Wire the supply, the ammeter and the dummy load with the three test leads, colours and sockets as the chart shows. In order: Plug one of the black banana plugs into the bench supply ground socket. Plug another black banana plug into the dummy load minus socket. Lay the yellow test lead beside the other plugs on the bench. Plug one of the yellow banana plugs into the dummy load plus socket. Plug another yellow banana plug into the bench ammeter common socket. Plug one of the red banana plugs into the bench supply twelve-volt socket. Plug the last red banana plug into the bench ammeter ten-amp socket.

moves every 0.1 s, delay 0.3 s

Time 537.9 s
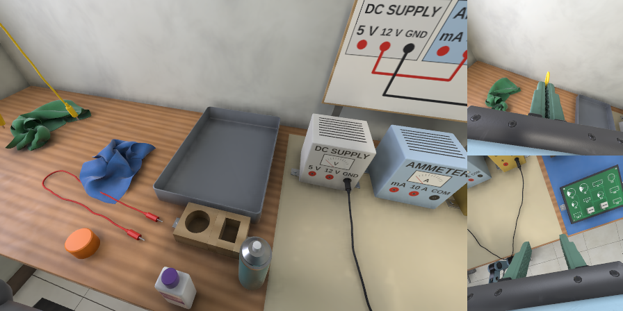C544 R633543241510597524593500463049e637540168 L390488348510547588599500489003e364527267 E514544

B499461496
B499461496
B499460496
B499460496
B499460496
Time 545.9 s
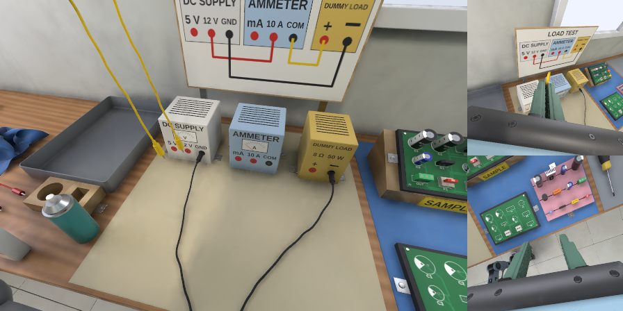C544 R633543241510597524593500463049e635540169 L454494334564549559568500427003e372524281 E514544

L552515486499509501500
L552516486499508501500
L551517485500507500500e524495518
L550518485500506500500
L547516486499505500500
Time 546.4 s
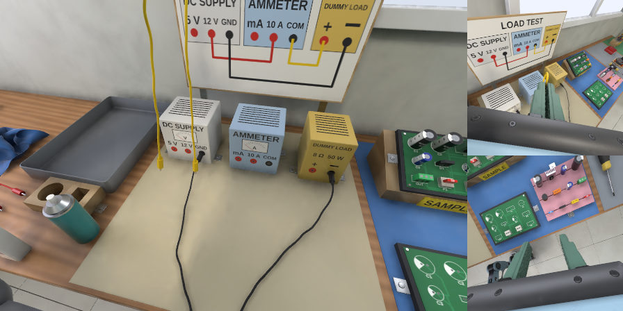C544 R633543241510597524593500463049e635540169 L483502327573551546553500415003e383522292 E514544

L544516487499505501500
L540515488500504501500
L537514489500504500500e527496512
L533512490500503500500e524496510
L528510491500503500500e522497508
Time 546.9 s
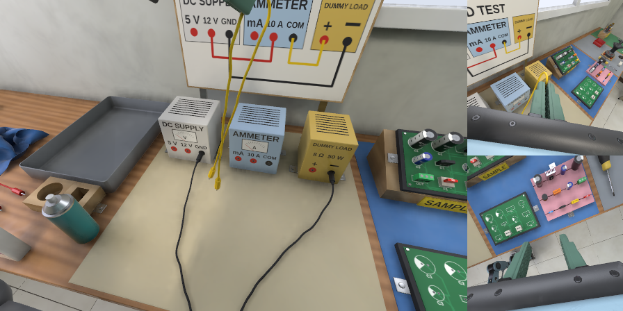C544 R633543241510597524593500463049e635540169 L507511320576552538545500411003e399520301 E514544

L524509492500503500500
L521508494
L518506495500501500500
L514505496500501501500
L510504497499501500500
